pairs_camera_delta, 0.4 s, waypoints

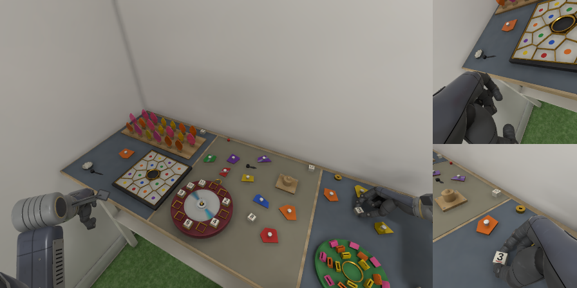R 470 214 665, -57 63 53, -4 -66 75, 7, tips 15 31 124, 16 60 125, 7 45 63, -11 42 56, -22 41 51. L -374 217 629, 2 75 66, 38 61 -70, 25, tips 16 -19 106, 16 -75 107, 6 -44 74, -10 -40 66, -21 -39 60. Base. Camera 1412, -2 -75 -66

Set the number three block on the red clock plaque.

R: position x=-1 y=+3 z=+3 rotation rx=-0.1 ry=-1.5 rz=+1.7 grip=-7 thumb thumb_x=-1 thumb_y=+0 thumb_z=+0 index index_x=+0 index_y=-1 index_z=+0 middle middle_x=+0 middle_y=+0 middle_z=+0 ring ring_x=+0 ring_y=+0 ring_z=+0 little little_x=+0 little_y=+0 little_z=+0 | L: position x=+0 y=+0 z=+0 grip=+1 thumb thumb_x=+0 thumb_y=+1 thumb_z=+0 index index_x=-1 index_y=+0 index_z=+0 middle middle_x=+0 middle_y=+0 middle_z=+1 ring ring_x=+0 ring_y=+0 ring_z=+1 little little_x=+0 little_y=+0 little_z=+0 | base forward=+0 left=+0 turn_left=+0.0
